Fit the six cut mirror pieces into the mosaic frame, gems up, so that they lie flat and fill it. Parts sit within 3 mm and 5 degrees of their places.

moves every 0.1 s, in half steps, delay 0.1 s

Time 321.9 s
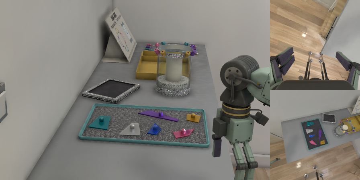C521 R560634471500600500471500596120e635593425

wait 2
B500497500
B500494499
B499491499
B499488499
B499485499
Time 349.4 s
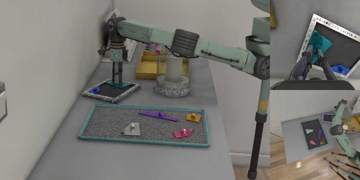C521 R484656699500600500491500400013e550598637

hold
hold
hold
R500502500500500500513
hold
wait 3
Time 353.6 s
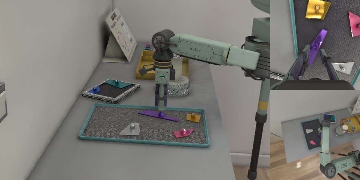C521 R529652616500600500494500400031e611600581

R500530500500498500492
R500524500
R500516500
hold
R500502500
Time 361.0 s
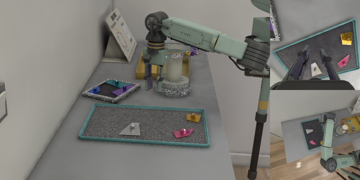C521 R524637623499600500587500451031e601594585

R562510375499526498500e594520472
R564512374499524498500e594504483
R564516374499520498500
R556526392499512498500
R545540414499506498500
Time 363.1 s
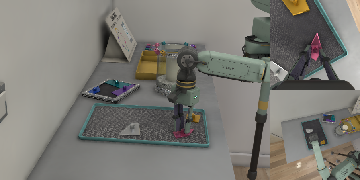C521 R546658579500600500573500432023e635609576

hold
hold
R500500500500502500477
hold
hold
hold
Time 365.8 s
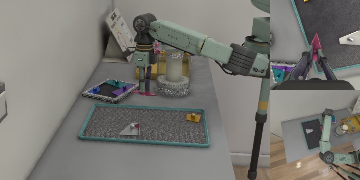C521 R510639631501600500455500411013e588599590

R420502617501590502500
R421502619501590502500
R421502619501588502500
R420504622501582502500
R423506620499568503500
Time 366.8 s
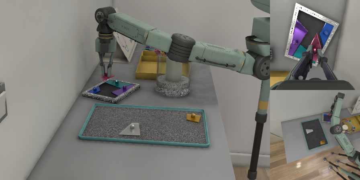C521 R473645689501600500401501510013e547604642

R497522499
hold
hold
hold
hold
hold
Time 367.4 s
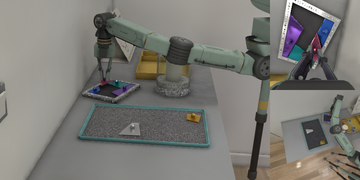C521 R471650690500600500400500510013e546607643

R499508498
R499514498
R499518498
R500518500
R500516500
R500514500
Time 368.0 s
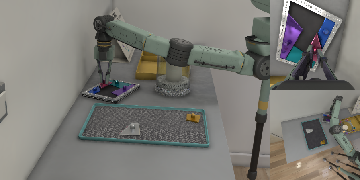C521 R471653690500600500400500510013e546608642

R500510500
R498508501
R498506504
R495502507
R497502506
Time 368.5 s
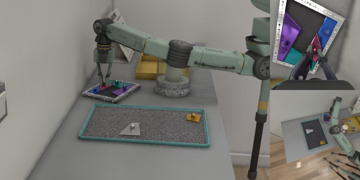C521 R471656690500600500400500509013e546610642

R499502503
hold
R500502500
hold
hold
R500502500500500500513
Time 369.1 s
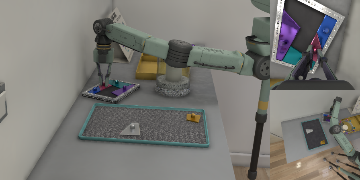C521 R470656691500600500400500510013e545610643

hold
hold
hold
hold
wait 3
R500484500500500500505
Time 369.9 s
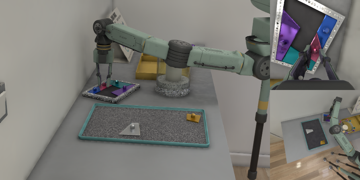C521 R470657691500600500400500510026e545610643

R500466500
R501442495
R505430481500498500500
R515430450500494500500
R523446420500490500500
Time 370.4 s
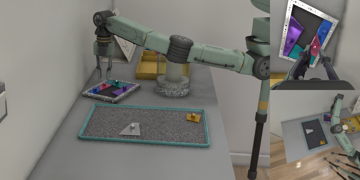C521 R471646689500600500400500509026e546605643

R532468394500484500500
R536484378500480500500
R539492367499480498500
R540494369501480497500e551508408
R541496366501478497500e562492414
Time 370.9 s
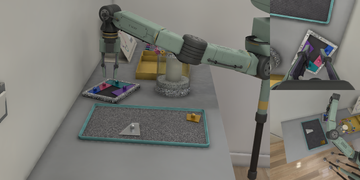C521 R479638662499600500400499495031e557600621

R538500370500478500500e567478425
R539500372500478500500e567484432
R540504369499478498500e561500438
R538506370499480498500
R540510369499480498500
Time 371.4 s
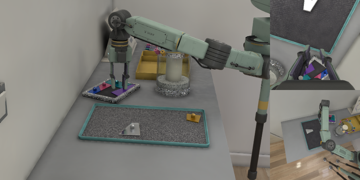C521 R490637628499600500403499476031e574598601

R539512372500482500500
R538516373500484500500
R533528392500490500500
R527542411499494498500
R514546448
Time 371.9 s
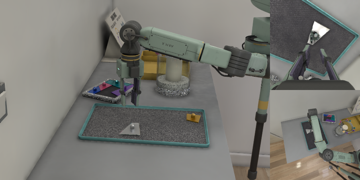C521 R500642594499600500408500461031e588602589

R507542475
R500530493
R501520497
hold
hold
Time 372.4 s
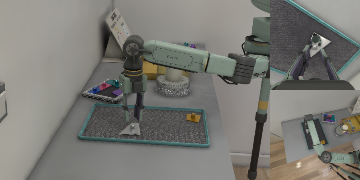C521 R502651587500600500408500461031e591606587

R500500500
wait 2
R500510500
R500520500
R500528500
R500528500500500500492
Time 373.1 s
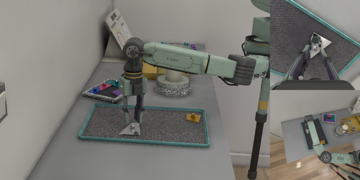C521 R502653587500600500408500461031e591607586

R501522502
R501514502
R500506500
hold
R498500501500498500477
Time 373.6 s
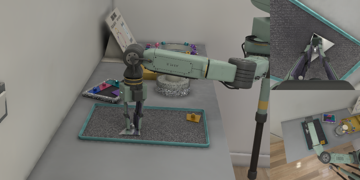C521 R502658587500600500408500461023e592610585

hold
R500500500500500500500
hold
hold
hold
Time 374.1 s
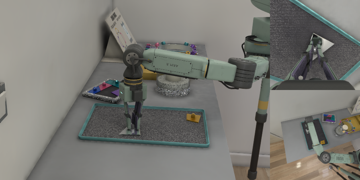C521 R502658587500600500408500460014e591610585

hold
hold
R500486500
R498466501500502500500
R497438506500508500500
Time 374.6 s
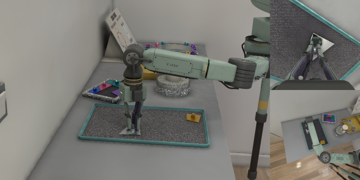C521 R502658587500600500408500460013e591609585

R495422519500518500500
R487426542500536500500
R479438567500558500500
R470460589500578500500
R465480600500588500500
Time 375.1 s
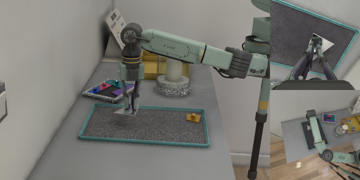C521 R499640595500600500401500486013e587601590

R463490609500594500500
R464494610500596500500
R465498612500596500500
R464500610500596500500e453488550
R464504610500596500500e453486555
